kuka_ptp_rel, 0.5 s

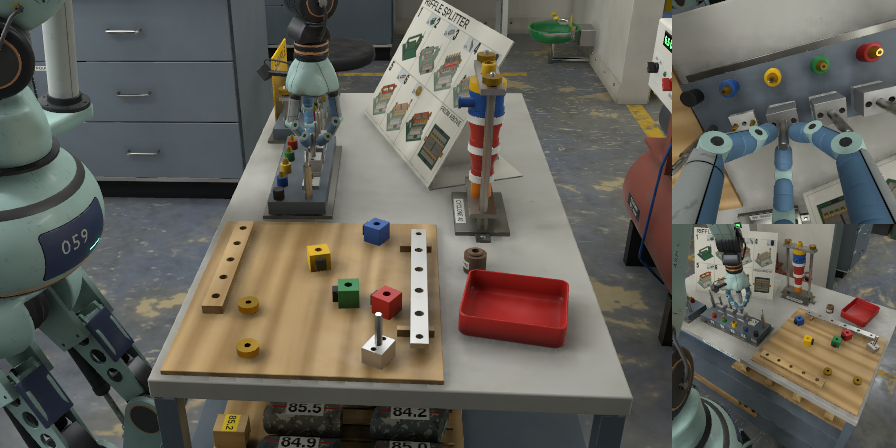R joints -44 32 104 -7 39 -14, 331 345 104, -2 0 -100, 44 90 -1, 13, tips 0 -16 146, 13 6 146, -12 7 146. Torso joints 270. Base. Camera 861 -841 634, -34 81 -48, 93 37 -3

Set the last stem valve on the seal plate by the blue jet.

PTP_REL {A1 0.73, A2 -2.55, A3 0.08, A4 0.48, A5 2.38, A6 -1.29}
GRIP(18.1)
SET_thumb({thumb_x 0.0, thumb_y -1.9, thumb_z 1.1})
SET_index({index_x 1.4, index_y 1.0, index_z 0.0})
SET_middle({middle_x -1.8, middle_y 1.1, middle_z 0.9})
